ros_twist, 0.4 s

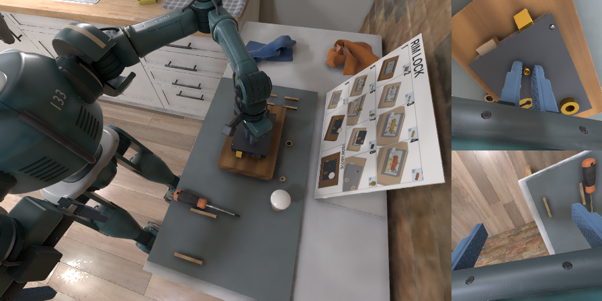R 329 -145 296, 0 1 -100, 0 100 1, 110. L 456 280 90, -1 0 -100, -84 54 1, 14. Base. Camera 577 -42 656, -27 39 -88, 89 44 -7

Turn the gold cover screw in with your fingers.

right_twist: {linear: {x: 0.000, y: 0.000, z: 0.000}, angular: {x: 0.00, y: 0.00, z: 0.00}}
right_gripper: {position: 0.110}
left_twist: {linear: {x: 0.000, y: -0.001, z: 0.000}, angular: {x: 0.00, y: -0.03, z: 2.22}}
left_gripper: {position: 0.014}
cmd_vel: {linear: {x: 0.000, y: 0.000}, angular: {z: 0.000}}
